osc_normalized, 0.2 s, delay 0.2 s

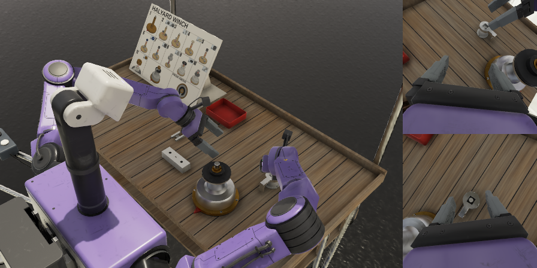R 628 -59 83, 46 43 -78, 68 -73 0, 70. L 548 130 107, 46 -57 -68, -78 -63 0, 94. Base. Camera -183 -618 1070, 50 56 -66, 75 -66 1

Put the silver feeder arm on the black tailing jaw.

[0.027, 0.024, -0.099, 0.000, 0.000, 0.000, -0.49, 0.000, 0.000, 0.000, 0.000, 0.000, 0.000, -1.00, 0.000, 0.000, 0.000]
